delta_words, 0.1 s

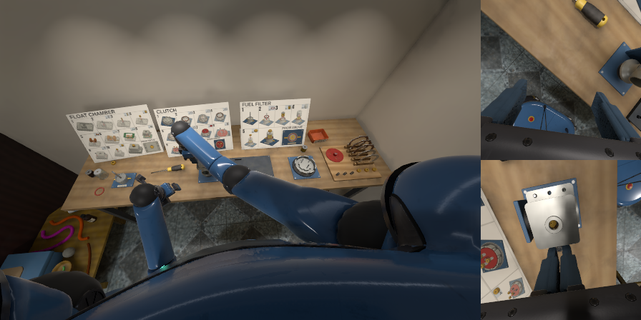R -237 699 448, 0 100 0, 8 0 -100, 7. L -325 690 258, -11 93 36, 80 -13 58, 94. Base. Camera 864, 0 84 54, 100 0 0

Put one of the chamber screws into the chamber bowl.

R down 1 near 1 close 7 L right 0 B500500500
